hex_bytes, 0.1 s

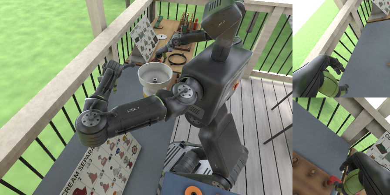R 101 827 1184, 0 100 -1, -95 0 31, 19, tips 15 23 124, 15 71 125, 6 43 74, -10 40 66, -22 39 59. L -186 650 695, 0 100 0, 59 0 -81, 34, tips 15 -22 124, 23 -70 125, 6 -71 125, -10 -40 66, -21 -39 60. Base. Camera 964, -1 72 69, 100 1 0

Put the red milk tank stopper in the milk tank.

8048007FE800800800CDD8008008008008008008008008008008008008008008007F380E80B800800800A63800800800800800800800800800800800800800800800800800800
